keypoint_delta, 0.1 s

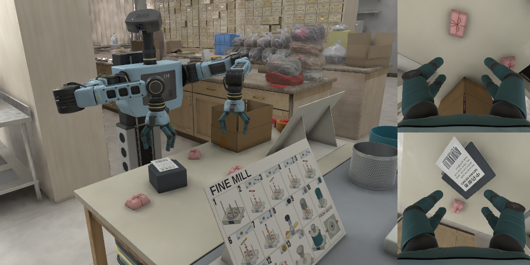R -161 421 1093, -1 100 -4, 95 0 -31, 71, tips 19 -44 131, 19 43 131, -19 43 131, -19 -44 131. L 137 426 1264, 0 100 1, -97 -1 24, 71, tips 19 44 131, 19 -44 131, -19 -44 131, -19 44 131. Base. Camera 1396, -1 33 95, 100 3 0

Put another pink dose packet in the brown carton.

R459530431507501526497500484t500500500i500500500m500500500r500500500 L499537439502501513501499480t500500500i500499500m500500500r500500500 B500500500
